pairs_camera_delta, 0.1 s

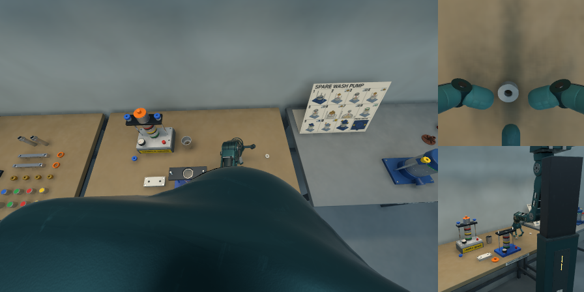R 82 60 936, 0 45 89, -46 79 -40, 38, tips 0 -27 137, 23 13 136, -24 14 136. Base. Camera 892, 0 -45 -89

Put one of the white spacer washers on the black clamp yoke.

position x=+0 y=+10 z=+22 rotation rx=+0.1 ry=+0.0 rz=+0.0 grip=+1 thumb thumb_x=+0 thumb_y=-1 thumb_z=+0 index index_x=+0 index_y=+0 index_z=+0 middle middle_x=+0 middle_y=+1 middle_z=+0 | base forward=+0 left=+0 turn_left=+0.0
